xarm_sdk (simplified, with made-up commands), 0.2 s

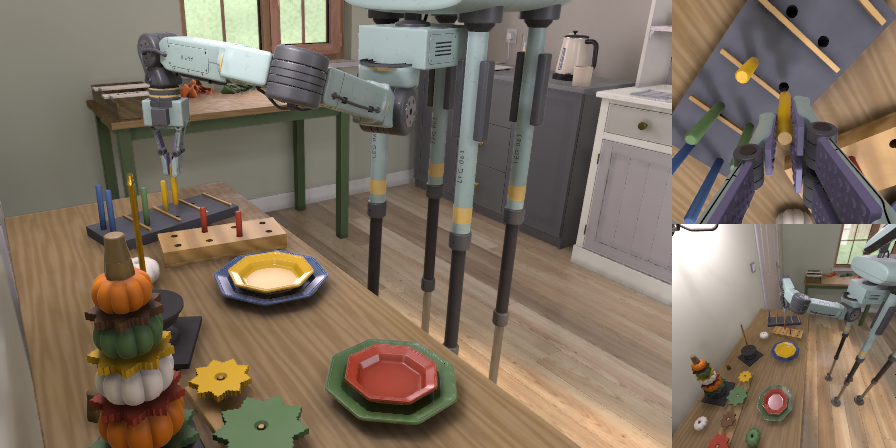R 637 -252 142, 2 1 -100, -70 72 -1, 9. Base. Camera 1159 877 499, -61 -69 -38, -75 66 0
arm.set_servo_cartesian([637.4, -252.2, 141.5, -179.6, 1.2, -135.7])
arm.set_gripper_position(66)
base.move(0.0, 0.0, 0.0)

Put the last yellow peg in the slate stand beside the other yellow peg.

arm.set_servo_cartesian([636.8, -254.3, 128.5, -179.1, 1.0, -135.6])
arm.set_gripper_position(3)
